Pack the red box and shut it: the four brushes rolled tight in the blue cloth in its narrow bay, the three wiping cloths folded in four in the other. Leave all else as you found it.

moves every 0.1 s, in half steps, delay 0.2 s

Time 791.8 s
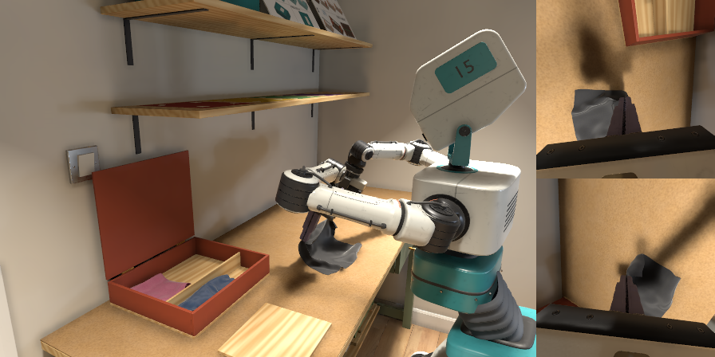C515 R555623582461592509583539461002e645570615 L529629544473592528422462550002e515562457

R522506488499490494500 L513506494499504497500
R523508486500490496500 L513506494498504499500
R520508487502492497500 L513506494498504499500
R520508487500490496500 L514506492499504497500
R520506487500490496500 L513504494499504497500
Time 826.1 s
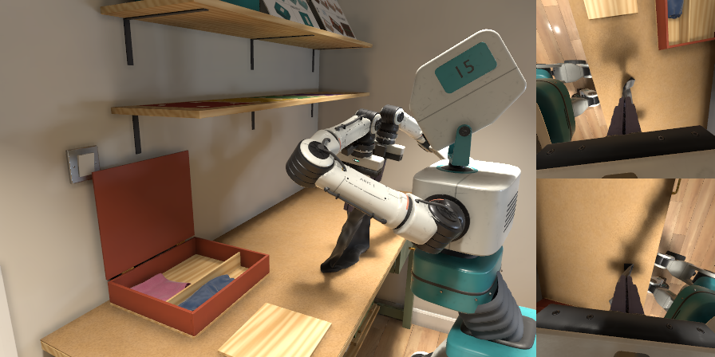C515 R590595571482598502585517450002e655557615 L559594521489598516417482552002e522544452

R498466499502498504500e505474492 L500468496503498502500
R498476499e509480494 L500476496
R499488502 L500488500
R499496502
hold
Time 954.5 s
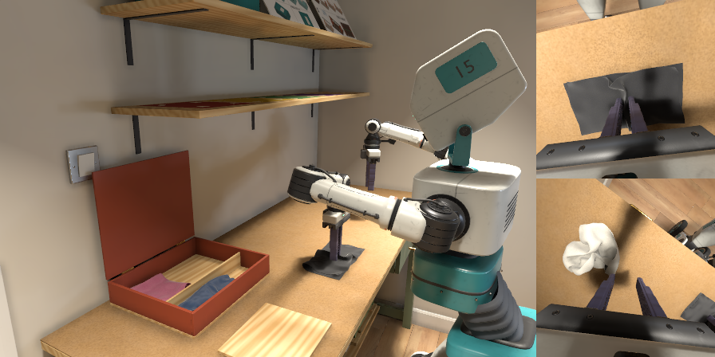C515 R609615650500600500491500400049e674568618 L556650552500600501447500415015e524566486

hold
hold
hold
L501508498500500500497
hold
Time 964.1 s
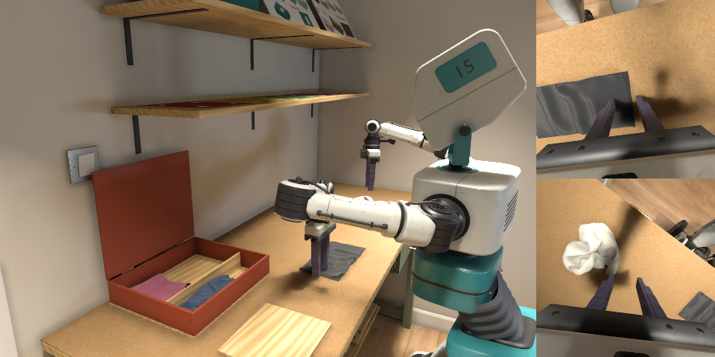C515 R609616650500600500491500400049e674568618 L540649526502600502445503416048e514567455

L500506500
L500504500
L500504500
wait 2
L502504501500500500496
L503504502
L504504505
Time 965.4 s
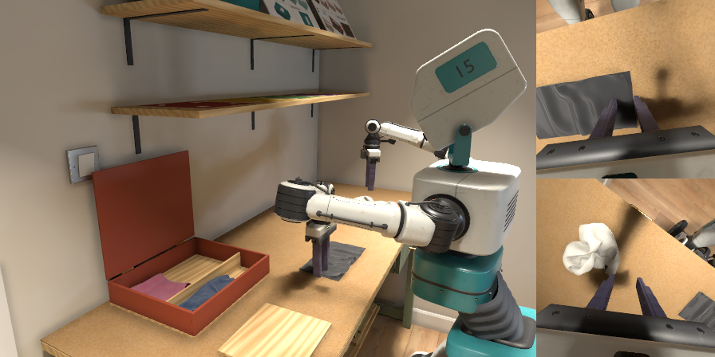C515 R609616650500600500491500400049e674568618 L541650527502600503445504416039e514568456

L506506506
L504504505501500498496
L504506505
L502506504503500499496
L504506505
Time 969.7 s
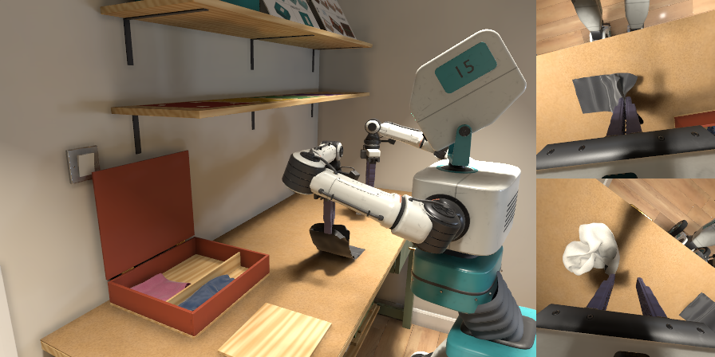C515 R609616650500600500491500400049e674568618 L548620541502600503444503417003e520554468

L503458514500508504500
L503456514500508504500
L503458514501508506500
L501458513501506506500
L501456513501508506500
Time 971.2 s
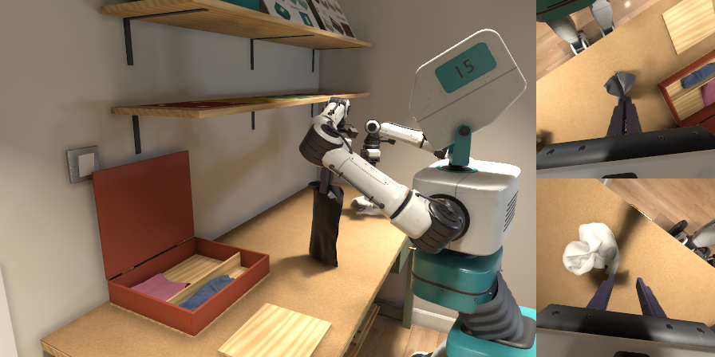C515 R609616650500600500491500400049e674568618 L543588544486599497420487441003e531539476

L475470484489522507500e523468491
L475472484490522508500e522470488
L474476481493522507500e517474480
L472482477495522508500e513478473
L467488474497522508500e501486465
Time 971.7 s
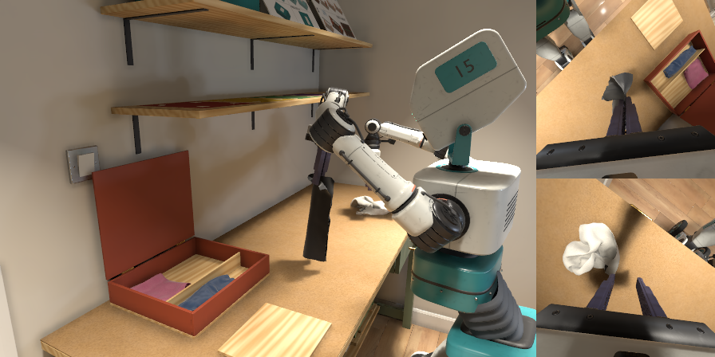C515 R609616650500600500491500400049e674568618 L537580540478597492411477461003e537530473

L465490473499522509500
L464492470499522509500
L466494471499522509500
L466494471497522508500
L465494473497522508500
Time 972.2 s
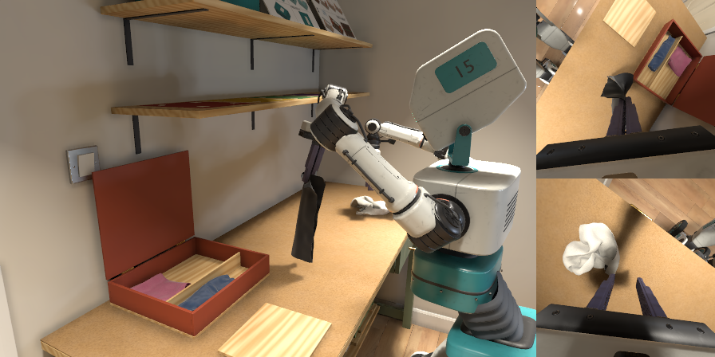C515 R609616650500600500491500400049e674568618 L527577532470595496407469481003e536527464

L463494472498522506500
L464494470500520507500
L466492471499522509500e491508454
L466492471499522509500e494508454
L464492470499522509500e491512454
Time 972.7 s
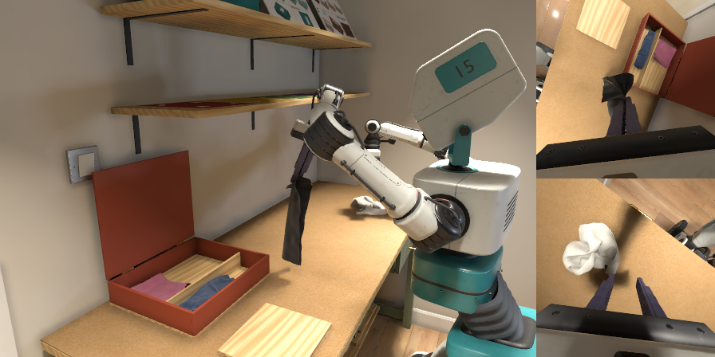C515 R609616650500600500491500400049e674568618 L518576524463593502407463501003e531530452

L464496470499522509500e488516455
L465496473500520507500e490518456
L463496476500518507500
L461498475502516508500
L460500477504516509500
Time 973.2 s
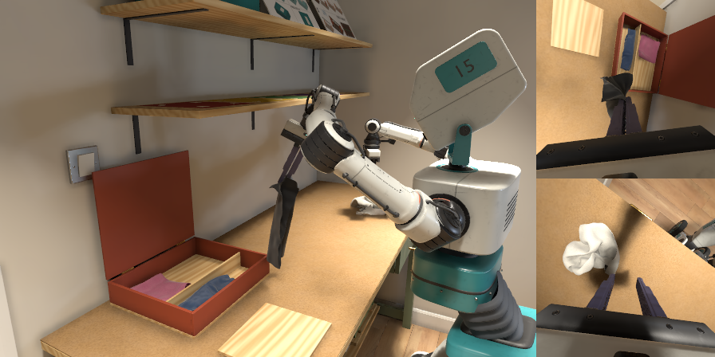C515 R609616650500600500491500400049e674568618 L508574517457590510413456520003e529534440

L462500478504516509500
L462500478502516508500
L462500478502516508500
L463500476504516509500
L462500478504516509500
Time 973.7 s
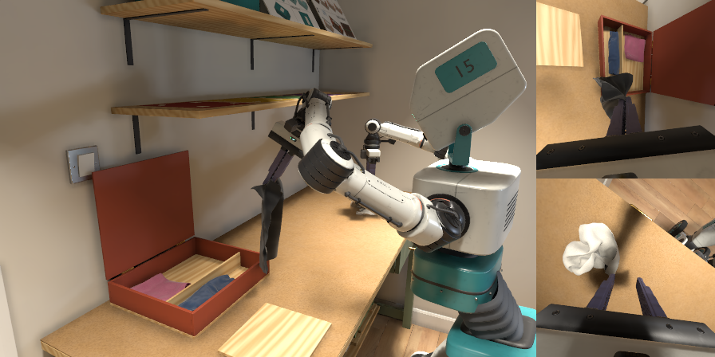C515 R609616650500600500491500400049e674568618 L497574511452586519420448531003e527541428

L462500478504516509500
L469500482503512507500
L478498486501508506500
L490498494501504503500
hold
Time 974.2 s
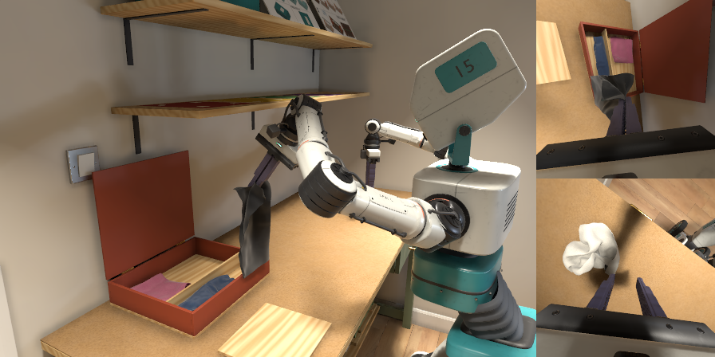C515 R609615650500600500491500400049e674568618 L488574505449581529429442540003e526550418

hold
hold
hold
hold
hold
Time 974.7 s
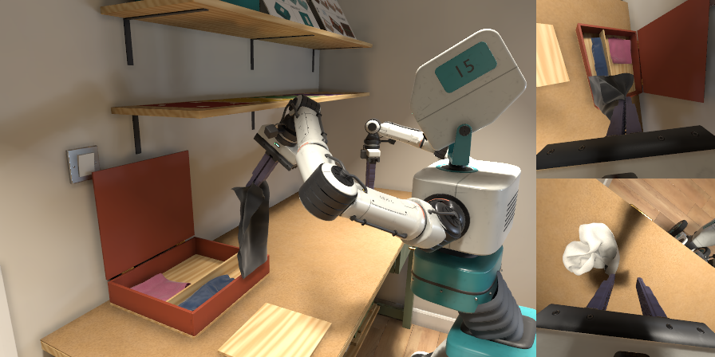C515 R609616650500600500491500400049e674568618 L487574505449581529430441540003e526551417

hold
hold
hold
hold
hold
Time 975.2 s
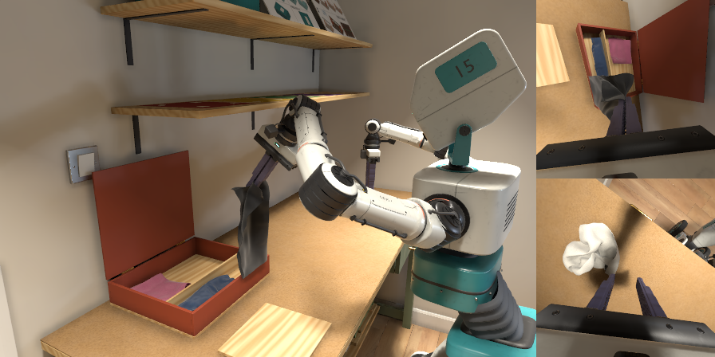C515 R609616650500600500491500400049e674568618 L487574505449581529430441540003e526551417

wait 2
L493500503
L489500507501502503500
L482500510502502504500
L477498514506500506500
L474498514505500508500
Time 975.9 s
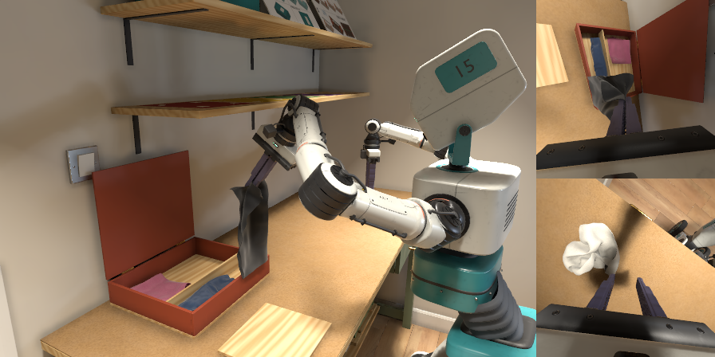C515 R609616650500600500491500400049e674568618 L486574506449580530431441541003e526551417

L474498514503500507500
L475498513503500507500
L474498514505500508500
L477500514504500505500
L477502514504500505500
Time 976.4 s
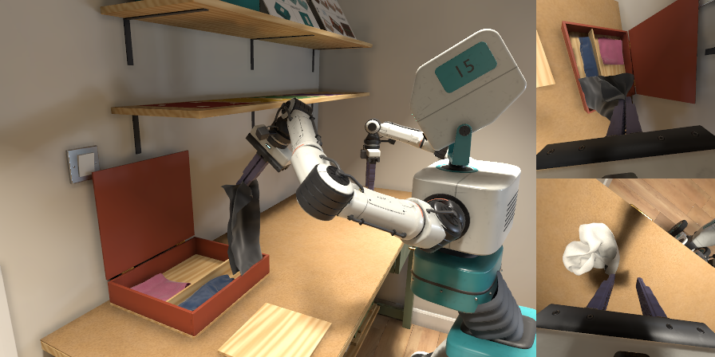C515 R609616650500600500491500400049e674568618 L479573509444576532434436539003e525551419

L477504514503500507500
L475506513503500507500
L477506514502500504500
L476506516502500504500
L477506514504500505500
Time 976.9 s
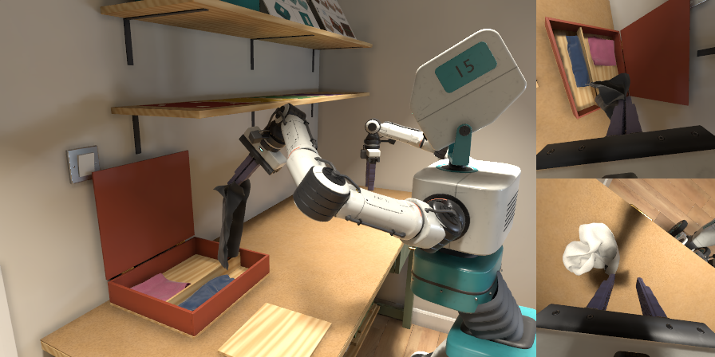C515 R609616650500600500491500400049e674568618 L473574513440572535437431537003e524553421

L475506513504500505500e500498504
L475506513502500504500
L477506514501500506500
L477508514503500507500
L478508512
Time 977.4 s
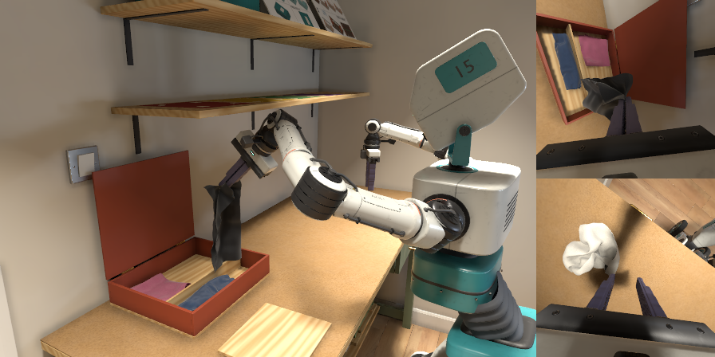C515 R609616650500600500491500400049e674568618 L466576517438570536440428535003e523553423

L485514509
L489522507498500496500
L492526505497500493500
L492524505497500493500
L493520503498500496500
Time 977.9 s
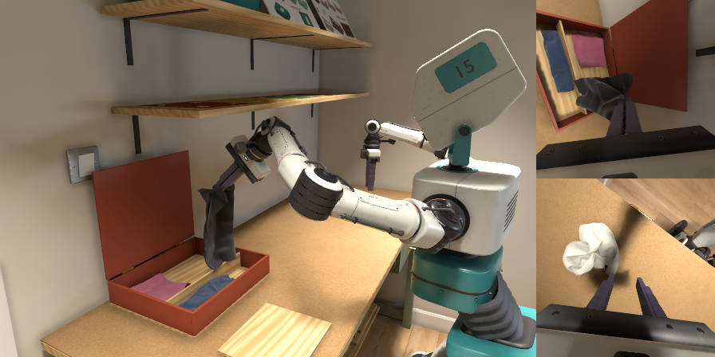C515 R609616650500600500491500400049e674568618 L461579520437569537441427535003e521554425

L496514502498500496500
L499508502
hold
hold
hold
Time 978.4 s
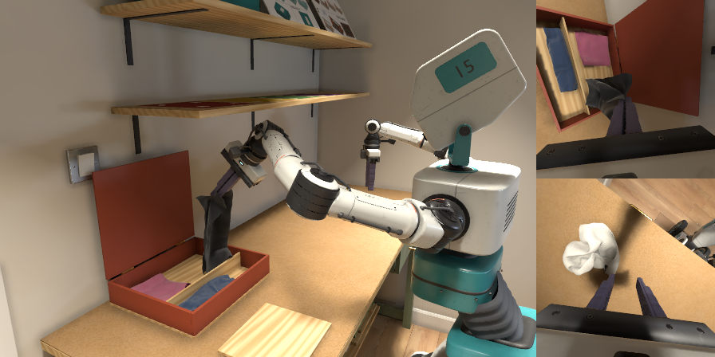C515 R609616650500600500491500400049e674568618 L460584521440572535438431536003e520555427

hold
hold
hold
L497504501
L494510501498500499500
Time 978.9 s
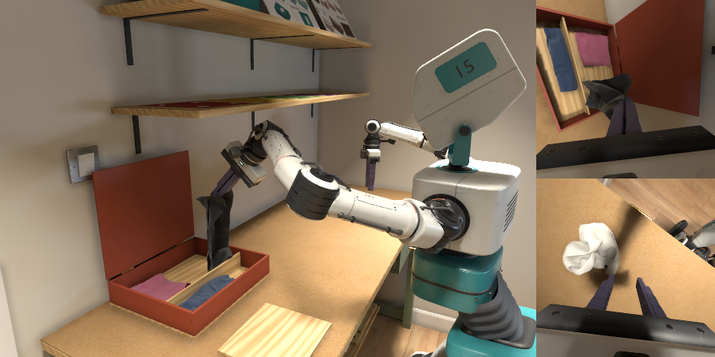C515 R609616650500600500491500400049e674568618 L460584521440572535438431536003e520555427

L492518505498500496500
L491522506496500495500
L490522505496500495500
L490522505498500496500
L489522507499502494500
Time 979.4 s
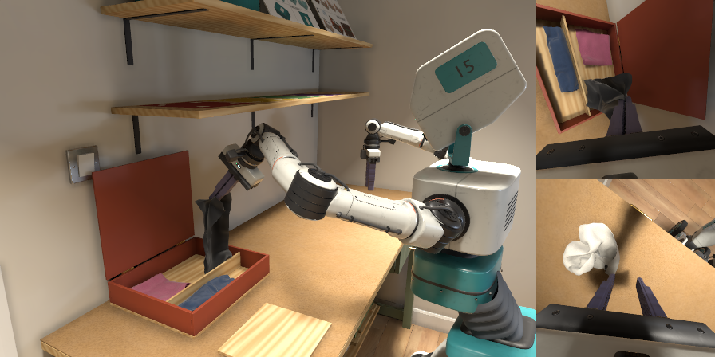C515 R609616650500600500491500400049e674568618 L458588522442574534436433537003e519555429

L487520506498500496500
L486520508498500496500
L485518509498500496500
L484516511e497496519
L485518509499500497500
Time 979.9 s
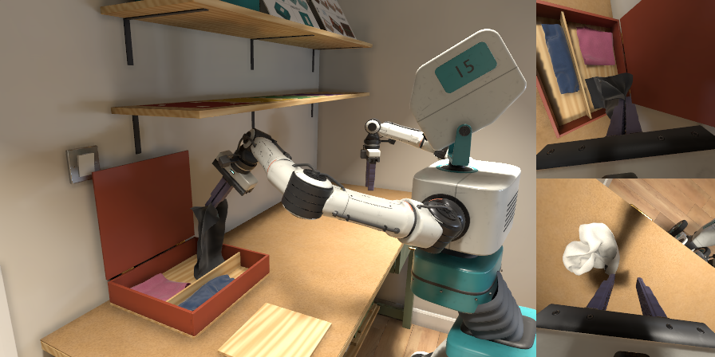C515 R609616650500600500491500400049e674568618 L455594523445577532433437539003e518556433

L485516509498500496500
L483518508
L485516509497500498500
L485516509498500496500
L485516509
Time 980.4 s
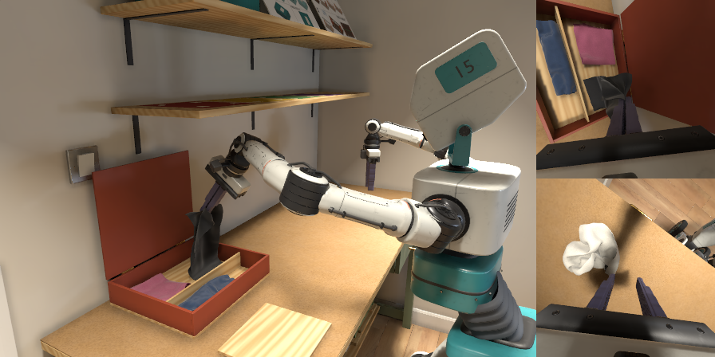C515 R609616650500600500491500400049e674568618 L450598526448580530431440540003e517557438

L485518509499500497500
L485518509
L484516511499500497500
L482516510498500496500
L483518508
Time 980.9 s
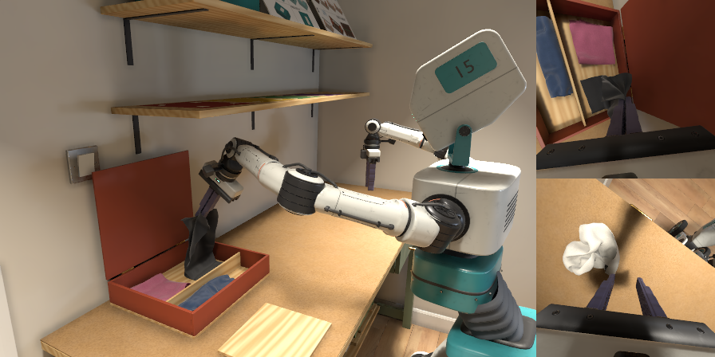C515 R609616650500600500491500400049e674568618 L446603528450582529429442541003e516558444

L485516509498500499500
L485518509
L485516509
L483518508500500500500
L485518509
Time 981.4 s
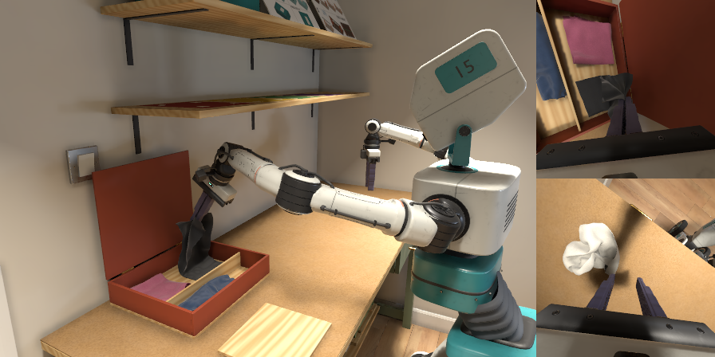C515 R609616650500600500491500400049e674568618 L441608531452583528428445542003e515561450

L485518509498500499500
L483518508
L485516509
L485518509501500498500
L485518509
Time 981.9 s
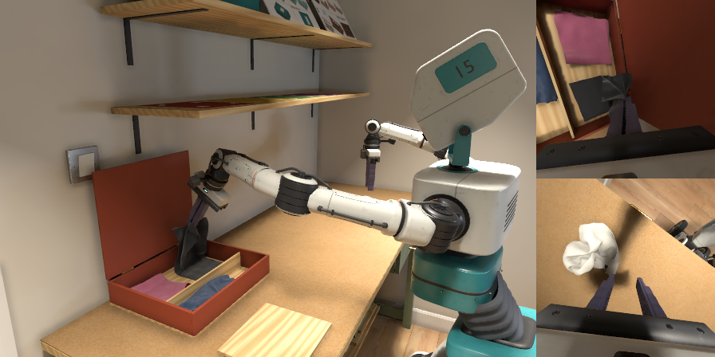C515 R609616650500600500491500400049e674568618 L437613534453584527428446543003e515563456

L485516509498500499500
L485516509
L486514508
L490510505500500500500
L496504502
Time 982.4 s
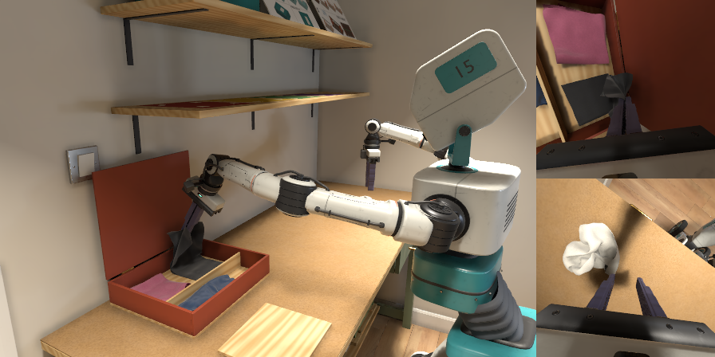C515 R609616650500600500491500400049e674568618 L433617536454585527427447543003e515567464

hold
hold
hold
L500500500
hold
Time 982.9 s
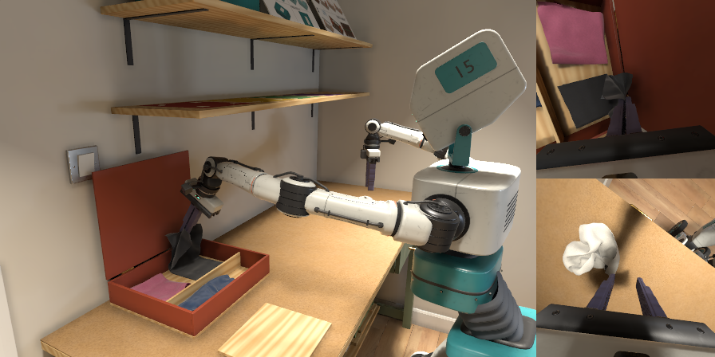C515 R609616650500600500491500400049e674568618 L432619537454585527427447543003e515568466

hold
hold
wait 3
L505500496499502497500
L510502492498502496500
L515502488495504492500
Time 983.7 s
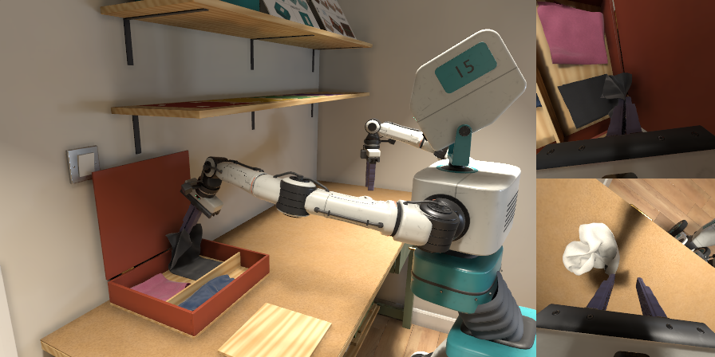C515 R609616650500600500491500400049e674568618 L432619537454585527427447543003e515568466

L519502486494506491500e503492492
L521502485495506492500e500488486
L522502483495506492500
L522504481495506490500
L521504482495506490500
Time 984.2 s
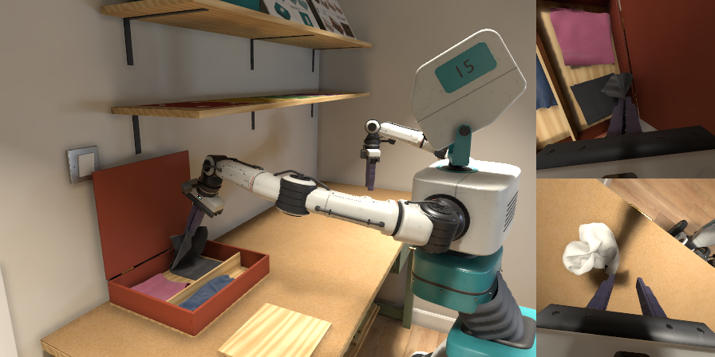C515 R609616650500600500491500400049e674568618 L436620533461588525426453548003e515566463

L522504483494506491500
L521504482494508491500
L519506481492510490500
L520508480492510490500
L521506482492510490500
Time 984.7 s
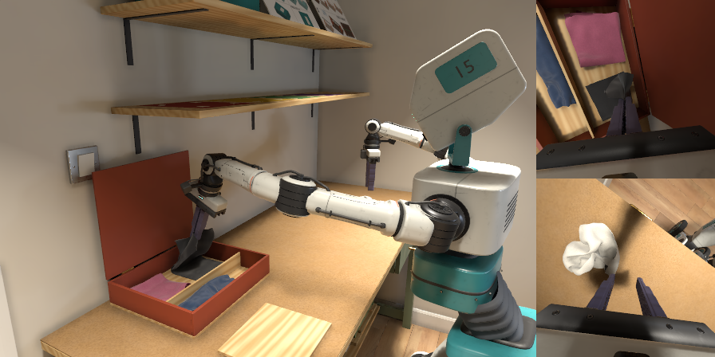C515 R609616650500600500491500400049e674568618 L442621528470593523426462556003e515566460

L519504481492510490500
L517508480492510490500
L517512480494508491500
L516512479494508491500
L515512481493506493500
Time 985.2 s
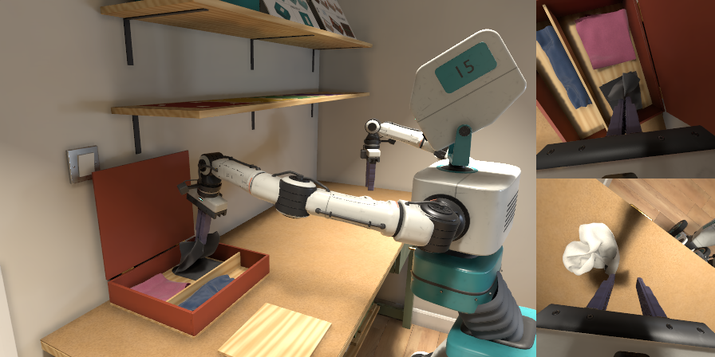C515 R609616650500600500491500400049e674568618 L447623523480596518429473565003e515566460

L511510486494504494500
L509508489495504497500
hold
hold
L500500500
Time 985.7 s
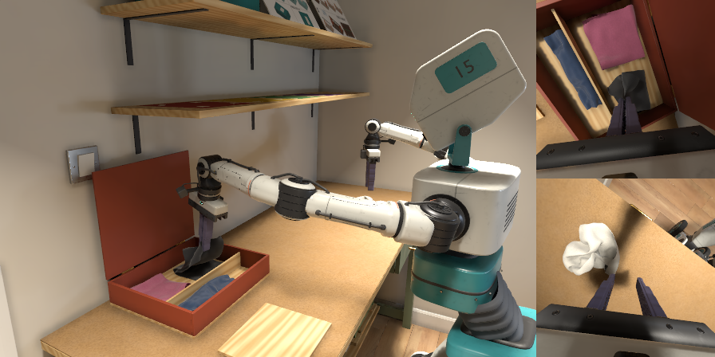C515 R609616650500600500491500400049e674568618 L450625519486598514431480569003e514567459

hold
hold
hold
hold
hold
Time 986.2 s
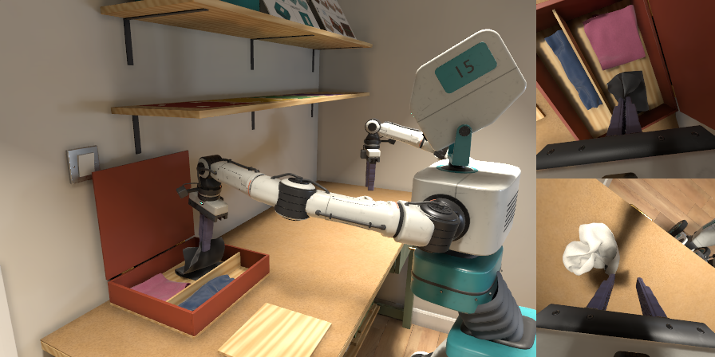C515 R609616650500600500491500400049e674568618 L450625519486598514431480569003e514567458

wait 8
L500500500502500501500
L500502500503500502500
L499504502506498506500
L500506504508496510500
L501506503511494512500e498494451
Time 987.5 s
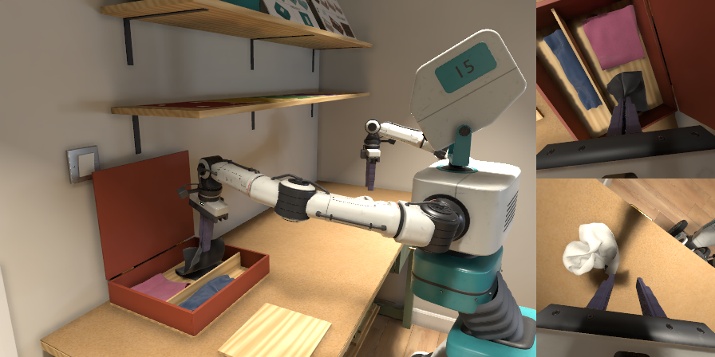C515 R609616650500600500491500400049e674568618 L450626519484598515431478569003e514567457

L501506503511494512500
L500506504511494512500
L500508504513494513500
L500508504513494513500
L500508504513494513500
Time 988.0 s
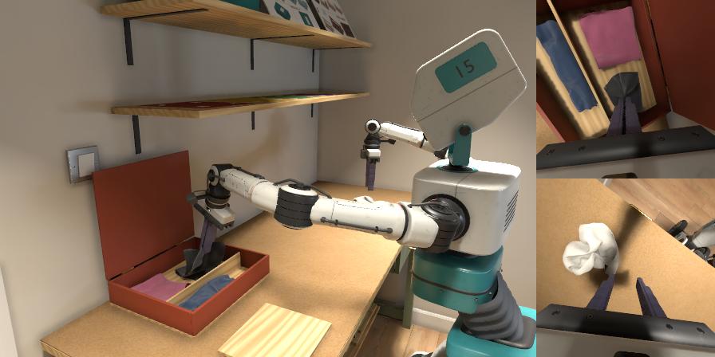C515 R609616650500600500491500400049e674568618 L450627520472593524431463562003e514567445

L501508506510494514500
L501508506510494514500
L500506504513494513500
L498508503511492512500
L500510504511492512500
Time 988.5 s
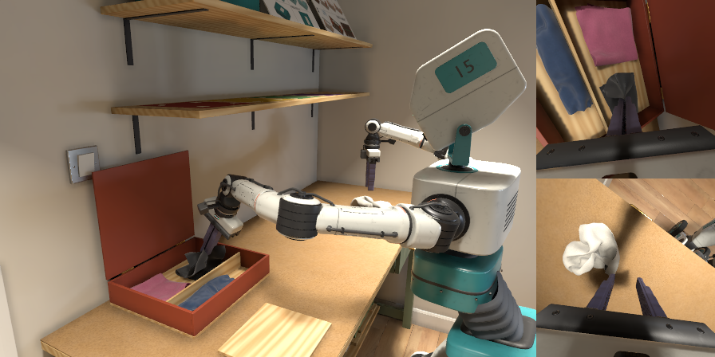C515 R609616650500600500491500400049e674568618 L450629522459585532433448553003e515569435

L500512507509494513500
L500514507505494510500
L501514510505492508500
L501514510506492509500
L500516507506492509500
